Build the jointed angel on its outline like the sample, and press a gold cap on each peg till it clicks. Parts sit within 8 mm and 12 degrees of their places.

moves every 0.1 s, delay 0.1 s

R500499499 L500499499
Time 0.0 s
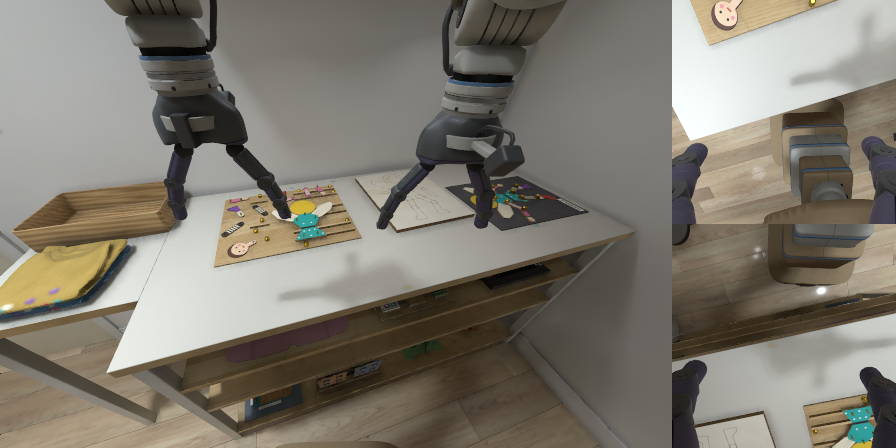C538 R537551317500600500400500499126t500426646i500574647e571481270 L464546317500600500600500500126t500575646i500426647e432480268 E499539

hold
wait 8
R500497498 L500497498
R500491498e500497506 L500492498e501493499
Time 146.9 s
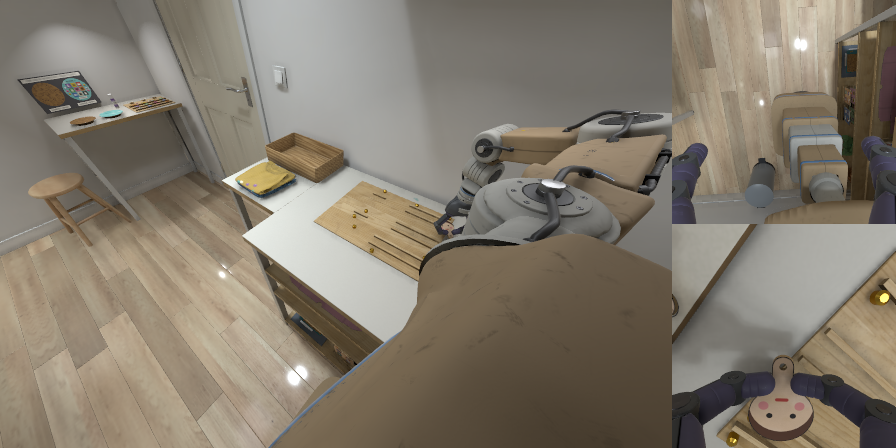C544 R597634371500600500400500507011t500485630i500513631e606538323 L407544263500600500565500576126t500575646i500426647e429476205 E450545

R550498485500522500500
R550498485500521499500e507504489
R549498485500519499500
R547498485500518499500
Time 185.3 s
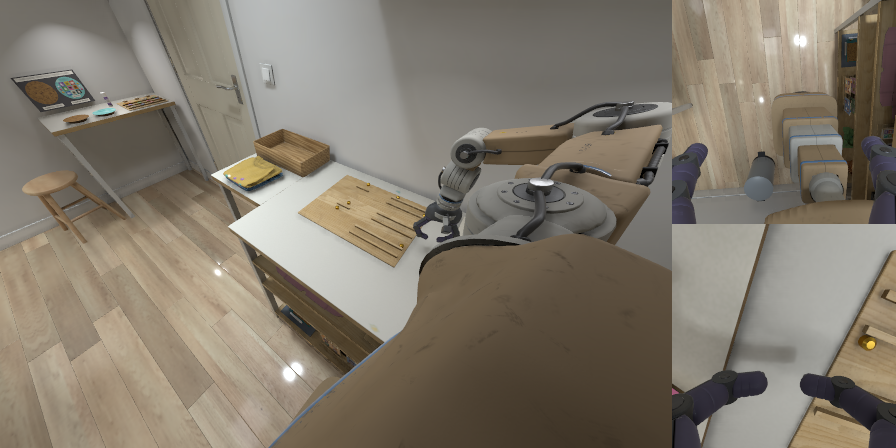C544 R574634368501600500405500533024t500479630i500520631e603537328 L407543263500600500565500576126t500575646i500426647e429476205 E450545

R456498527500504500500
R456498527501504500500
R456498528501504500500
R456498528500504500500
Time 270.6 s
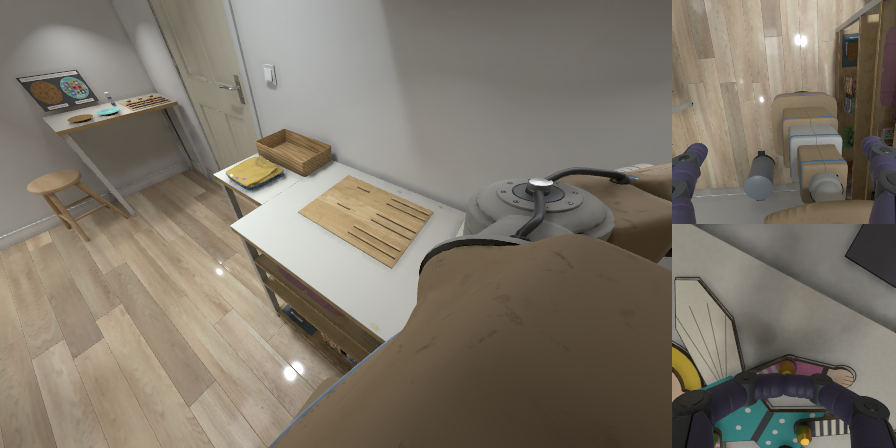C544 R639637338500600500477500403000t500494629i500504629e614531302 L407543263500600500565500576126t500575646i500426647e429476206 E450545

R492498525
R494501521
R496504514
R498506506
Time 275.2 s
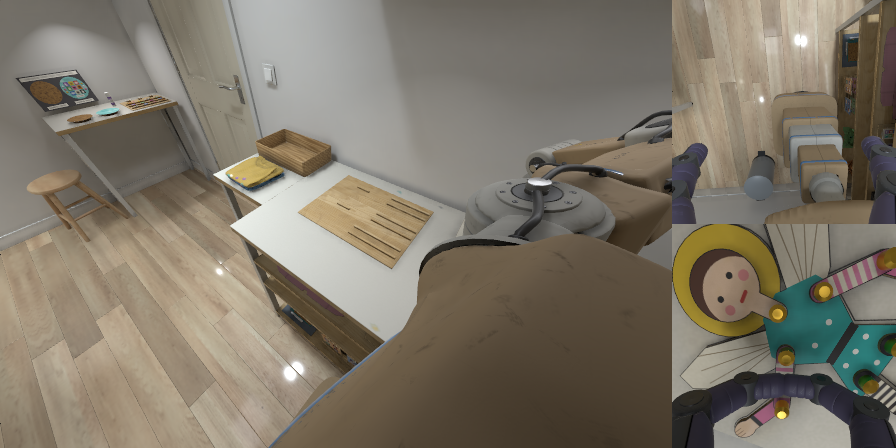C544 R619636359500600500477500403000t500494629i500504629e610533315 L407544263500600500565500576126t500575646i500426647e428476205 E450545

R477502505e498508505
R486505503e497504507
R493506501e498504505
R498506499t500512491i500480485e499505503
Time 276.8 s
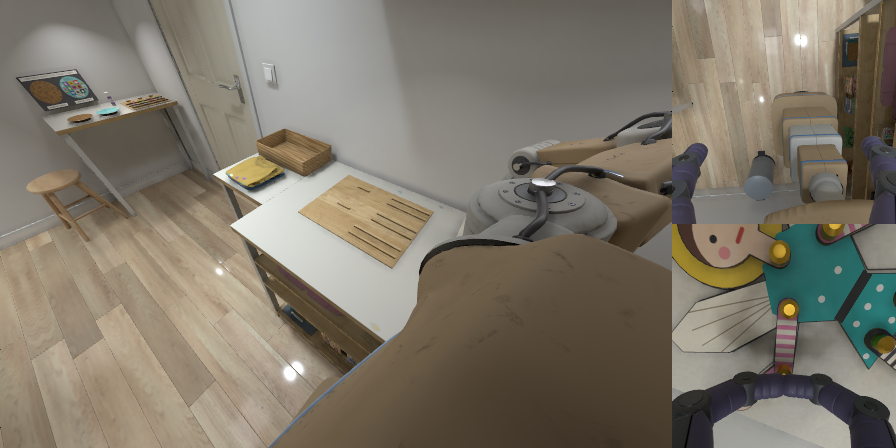C544 R612637359500600500477500403000t500494628i500504629e610534314 L407543263500600500565500576126t500575646i500426647e429476205 E450545

R505493462
R506496457i500475480
R506501464
R505505474
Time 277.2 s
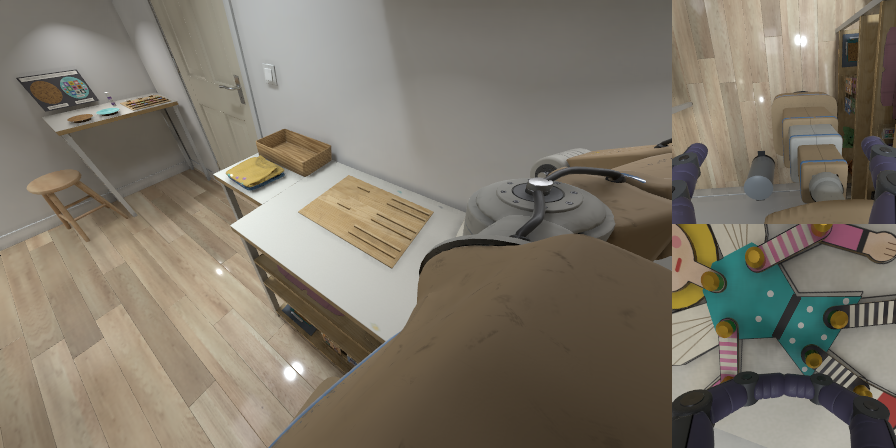C544 R615636344501600500477501403000t500495629i500504629e614531302 L407543263500600500565500576126t500575646i500426647e429476206 E450545

R502507487500500501500t500513489i500478482e503506490
R500507496t500509492i500483487
R500506499t500505495i500489492
R500507499t500511492i500482486
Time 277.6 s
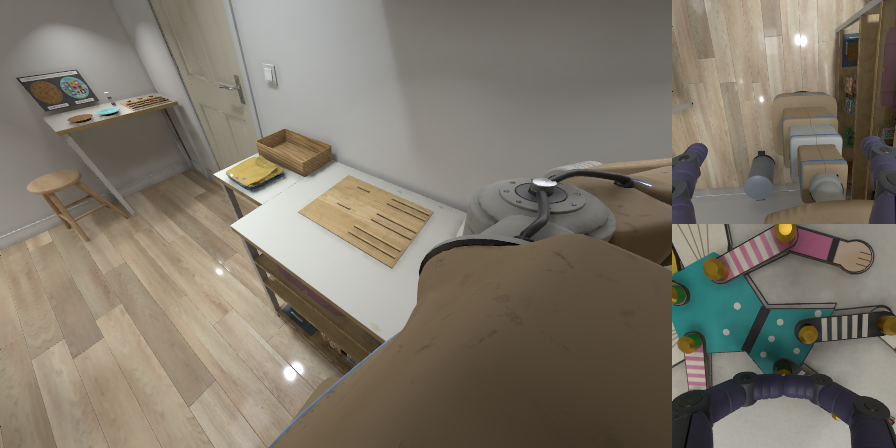C544 R615638341500600501477500403000t500494628i500504628e615532299 L407543263500600500565500576126t500575646i500426647e429476206 E450545

R500507499t500515490i500478483
Rt500515491
Rt500515492
hold
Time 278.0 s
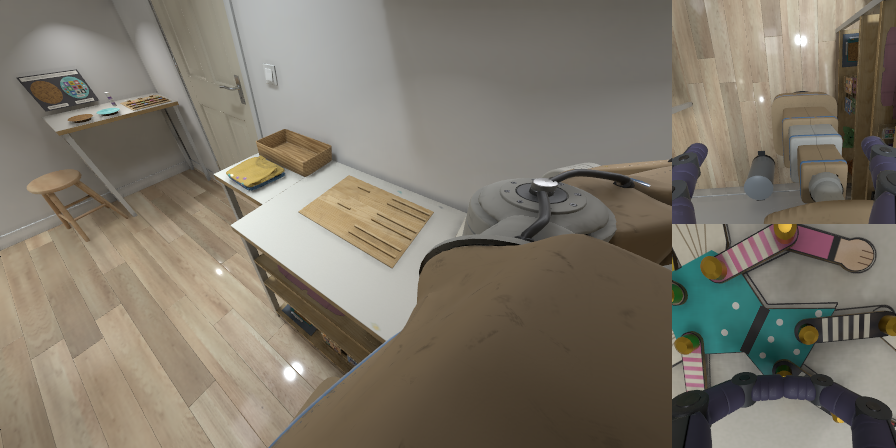C544 R615639341500600501477501403000t500494626i500505627e616533300 L407543263500600500565500576126t500575646i500426647e430476207 E450545

Ri500477484
Rt500516491i500476484
R501504499
R501498499
R502492498
R509491492i500476482
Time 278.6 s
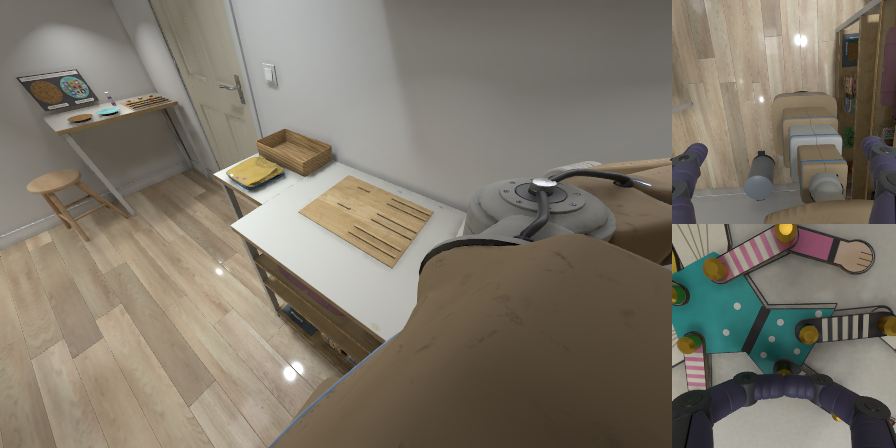C544 R615638341500600500477500403000t500495628i500505629e615532299 L407543263500600500565500576126t500575646i500426647e429476206 E450545

R515491485i500475481
R517497484
R516503486
R510506493
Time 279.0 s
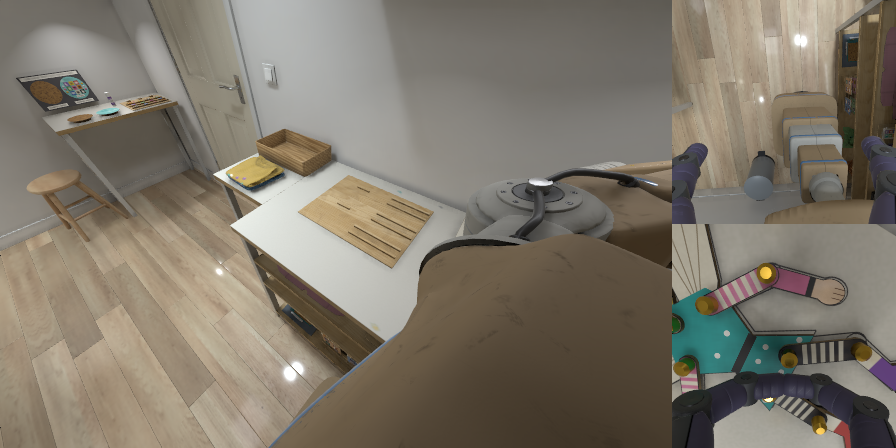C544 R622637335500600500477500403000t500494629i500504629e616530295 L407543263500600500565500576126t500575646i500426647e429476206 E450545

R503506497
R500506499t500514489i500478482
R500508499t500515488i500476480
R500508499t500516489i500476481
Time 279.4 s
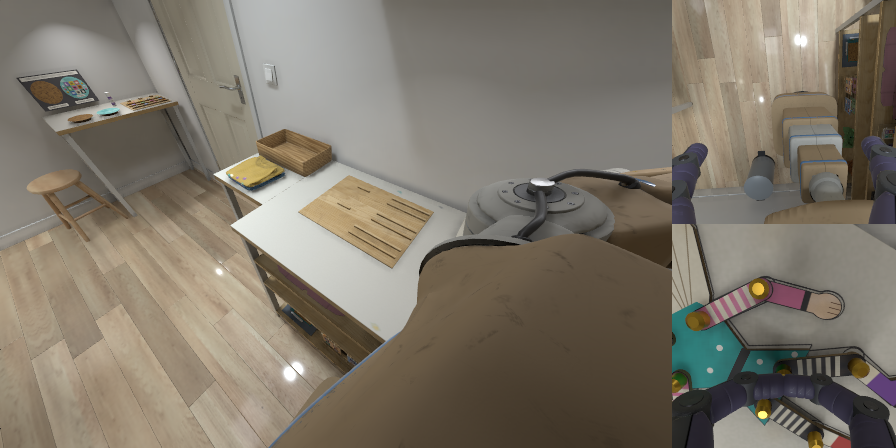C544 R623639335500600501477501403000t500494628i500505628e616531295 L407543263500600500565500576126t500575646i500426647e430476207 E450545

hold
hold
hold
R500499499
R500493498e500497496
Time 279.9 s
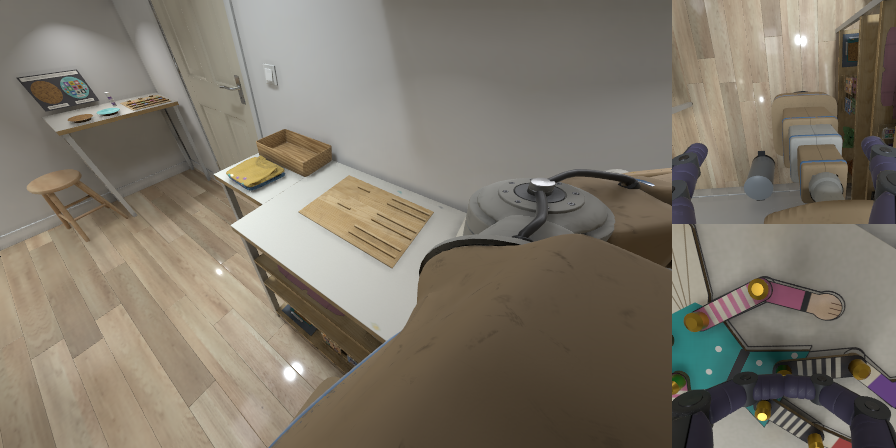C544 R623639335500600501477500403000t500494628i500505628e616531295 L407543263500600500565500576126t500575646i500426647e430476207 E450545

R499491491e501495489
R497491481e500489486
R496493472e498481487
R496497468e497481488
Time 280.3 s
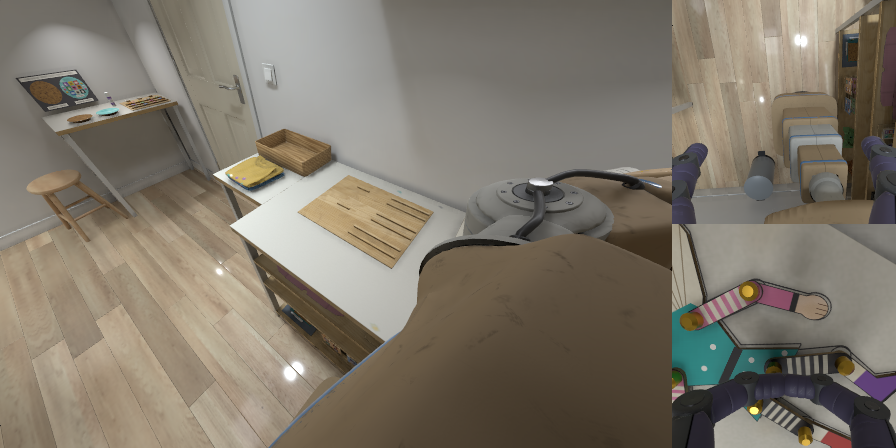C544 R622636330500600500477500403000t500495629i500505629e615526289 L407543263500600500565500576126t500575646i500426647e429476206 E450545

R497502472e498487492
R498505481e498492501
R499506491t500514488e499497506
R499507497t500511491i500480485e500501507
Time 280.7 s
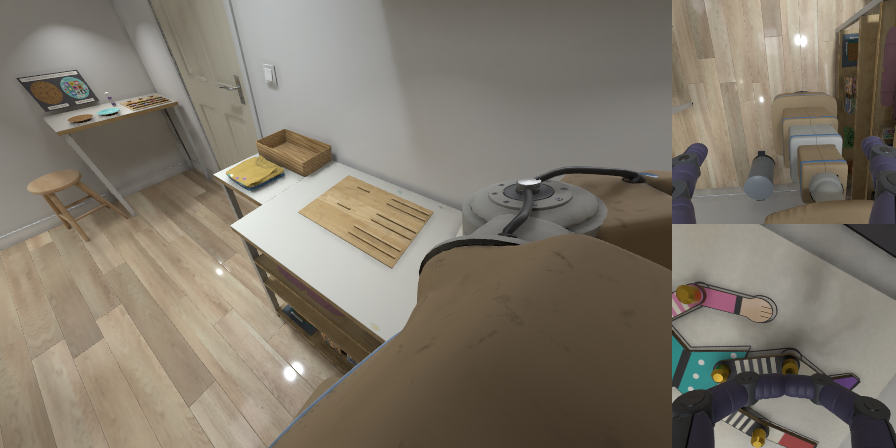C544 R621637320500600500477500403000t500495629i500505629e614522288 L407543263500600500565500576126t500575646i500426647e429476206 E450545

R500506499t500507494i500486490e500503508
R500507499t500512491i500479484e500504508
R500507499t500514490i500477482e501506505
Ri500477484e501505503
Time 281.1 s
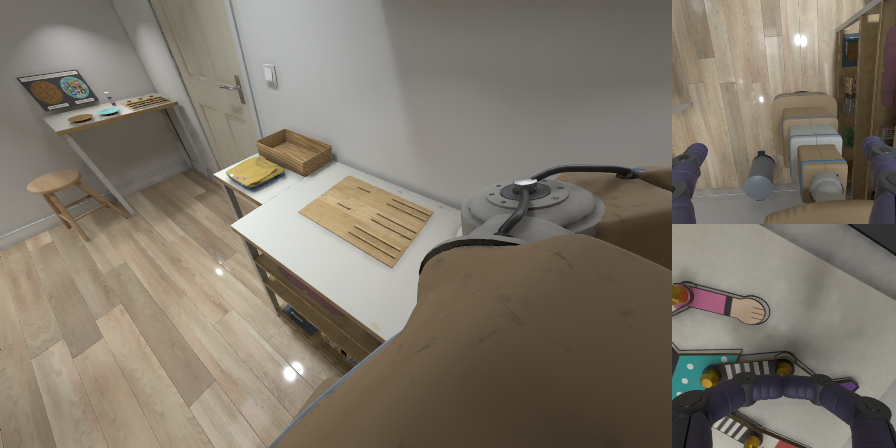C544 R621639320500600500477500403000t500494627i500505627e615521291 L407543263500600500565500576126t500575646i500426647e430476207 E450545

Rt500515491
hold
Ri500476484
hold
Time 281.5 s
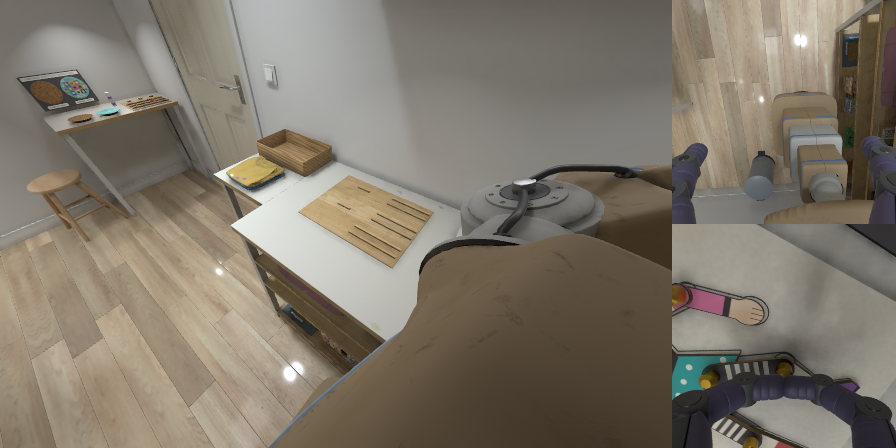C544 R621639320500600500477500403000t500494627i500505627e615521291 L407543263500600500565500576126t500575646i500426647e430476207 E450545

hold
R500508501
R500510501
hold
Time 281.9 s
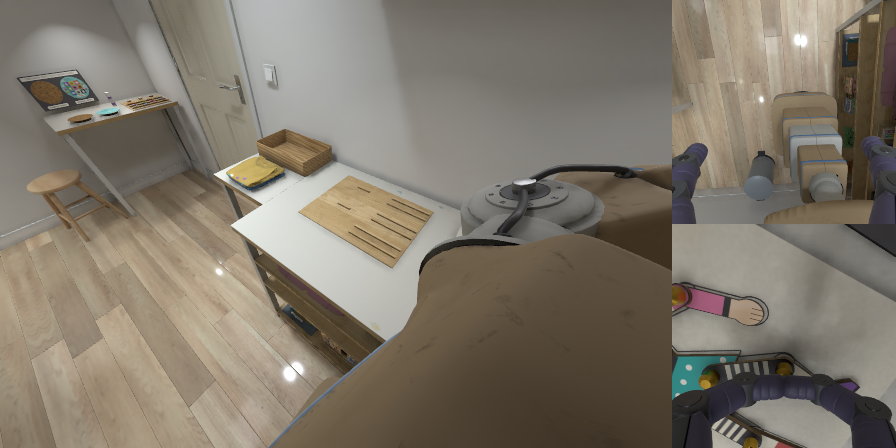C544 R622639320500600500477500403000t500494626i500505627e615522291 L407543263500600500565500576126t500575646i500426647e430476207 E450545

hold
hold
R500500501e499497505
R498492502e496488508
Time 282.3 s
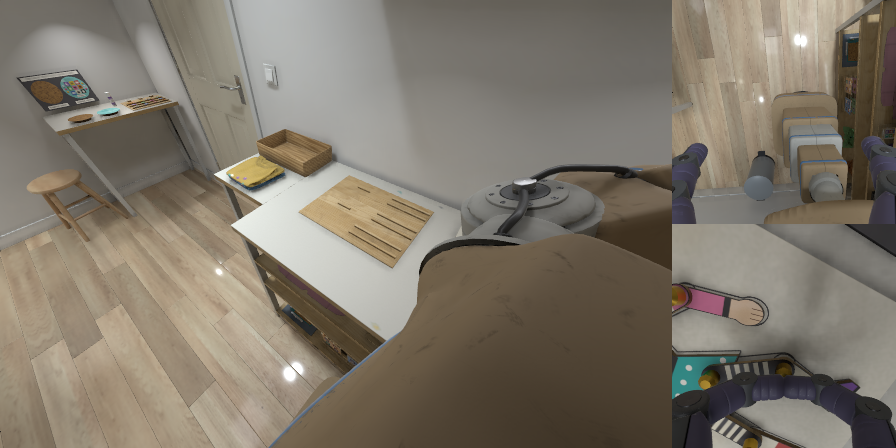C544 R622639320500600500477500403000t500494628i500504628e615521292 L407543263500600500565500576126t500575646i500426647e430476207 E450545

R490490506t500516490i500476482e495487510
R480490510t500514490i500478483e496492509
R470493516t500516489i500476481
R465497520
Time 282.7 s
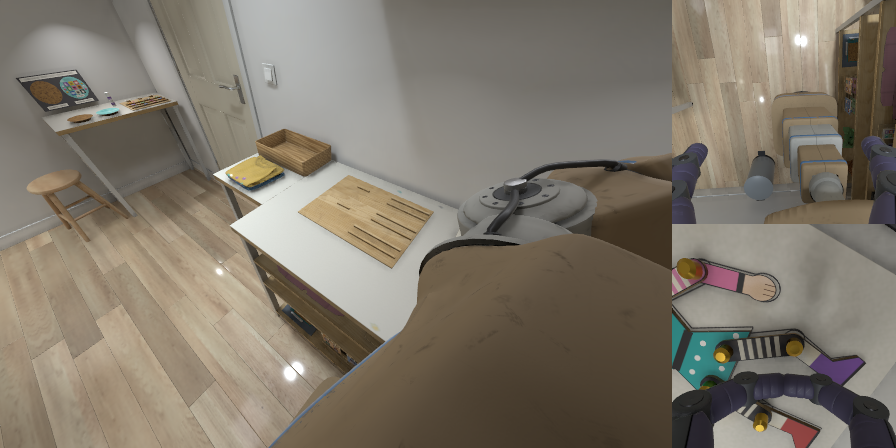C544 R613635325500600500477500403000t500494629i500504629e612517296 L407543263500600500565500576126t500575646i500426647e429476206 E450545

R470502518
R479506513
R490508506
R497508500t500512491i500480485
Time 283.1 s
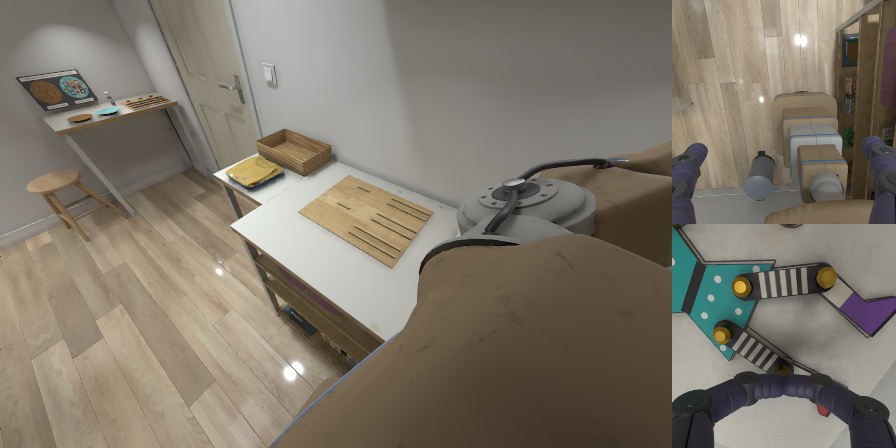C544 R604638331500600500477500403000t500495629i500504629e612519303 L407543263500600500565500576126t500575646i500426647e429476206 E450545

R500507498t500508494i500485490
R500510499t500513490i500479483
R501510499t500515490i500477482
Ri500477484
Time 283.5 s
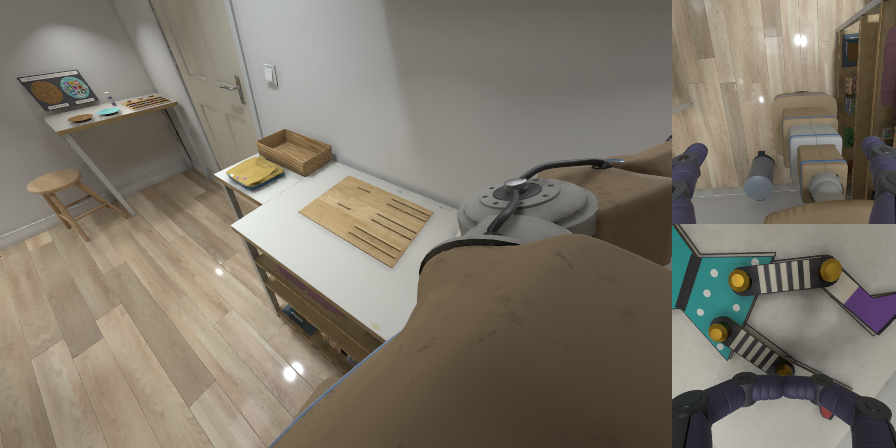C544 R604639331500600501477501403000t500494626i500505627e612521305 L407543263500600500565500576126t500575646i500426647e430476207 E450545

hold
Ri500476484
hold
hold
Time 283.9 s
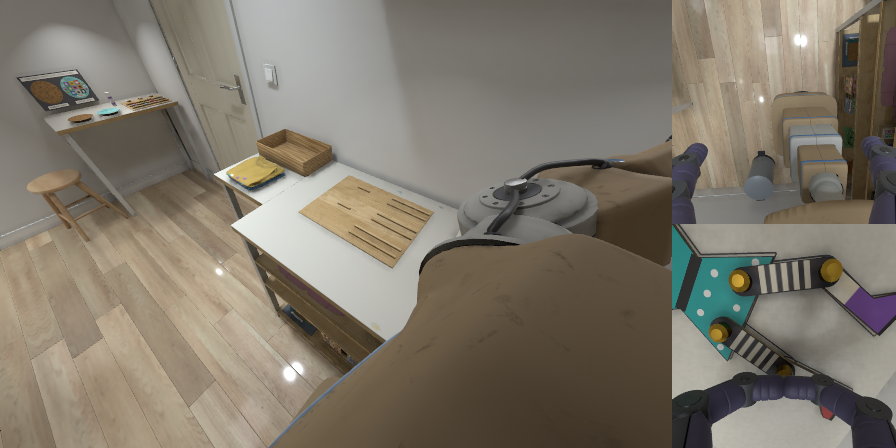C544 R605639331500600501477501403000t500494626i500505627e612521305 L407543263500600500565500576126t500575646i500426647e430476207 E450545

R501498499t500512494i500479488
R501487499t500498500i500497497
R501475500t500481502i500519502e498484489
R500467499t500478503i500526502e496479487
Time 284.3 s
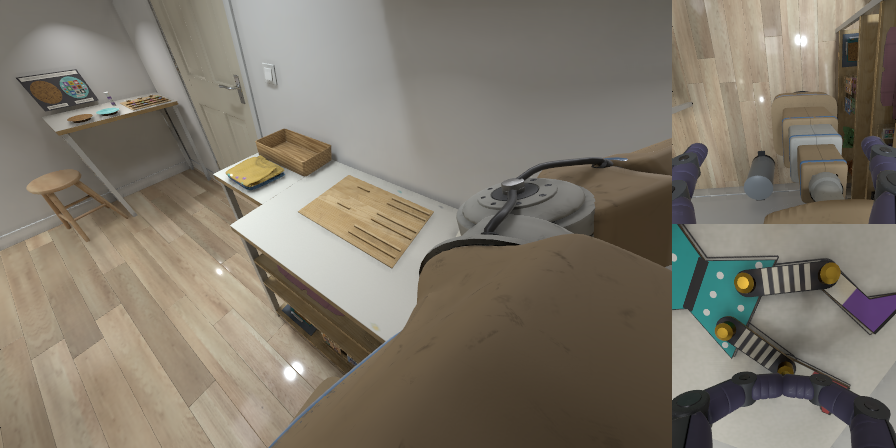C544 R604634331500600500477500403000t500489628i500506627e611516301 L407543263500600500565500576126t500575646i500426647e429476206 E450545

R502466501t500479503i500525503e494478489
R505468505t500489502e493481493
R507476507t500495501
R506484506
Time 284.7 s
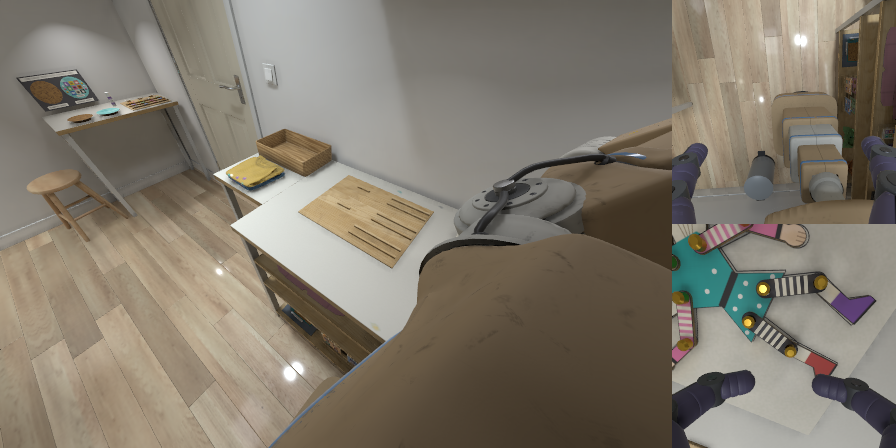C544 R606621333500600500477500403045t500469631i500530631e609508298 L407543263500600500565500576126t500575646i500426647e429476206 E450545

R503491503
R501496500t500500498
hold
Rt500500499
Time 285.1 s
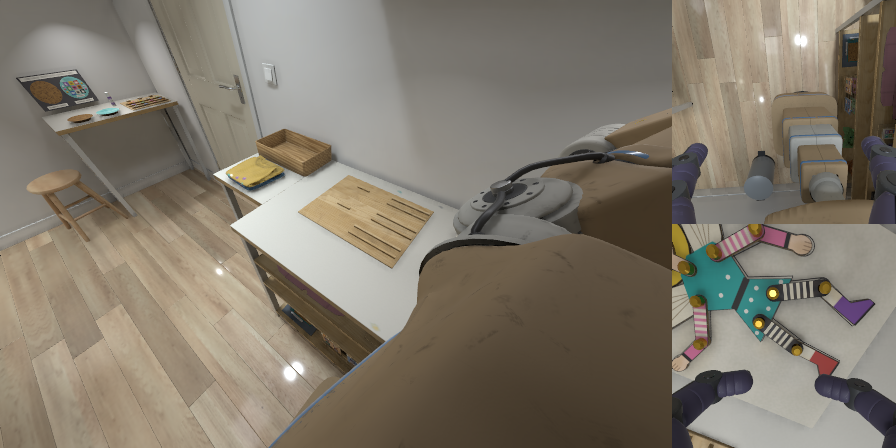C544 R607619334500600500477500403046t500468630i500531631e608507297 L407543263500600500565500576126t500575646i500426647e429476206 E450545

hold
hold
hold
hold
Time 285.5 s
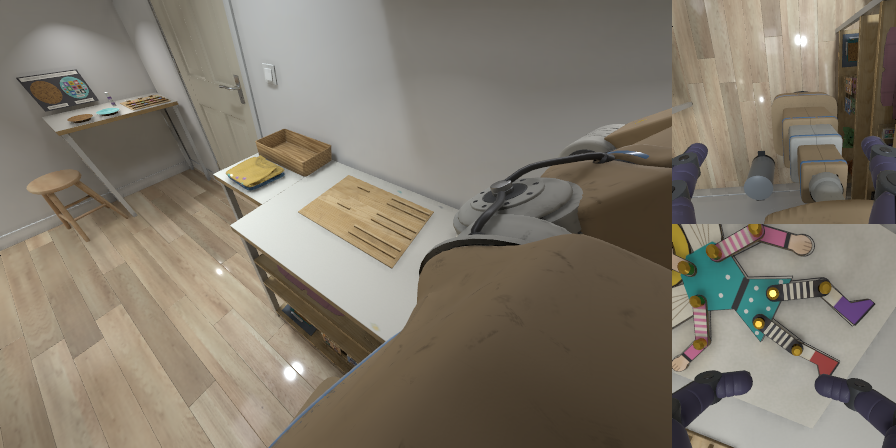C544 R607619334500600500477500403046t500468630i500531631e608507297 L407543263500600500565500576126t500575646i500426647e429476206 E450545

hold
hold
hold
hold
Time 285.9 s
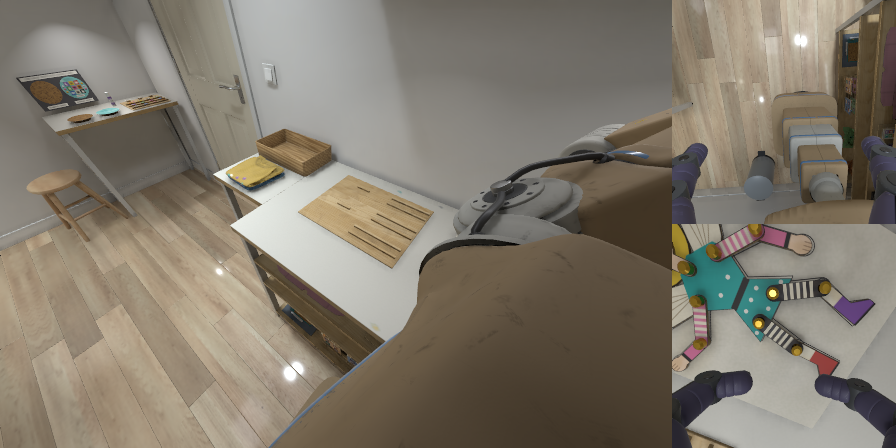C544 R607619334500600500477500403046t500468630i500531631e608507297 L407543263500600500565500576126t500575646i500426647e429476206 E450545

done
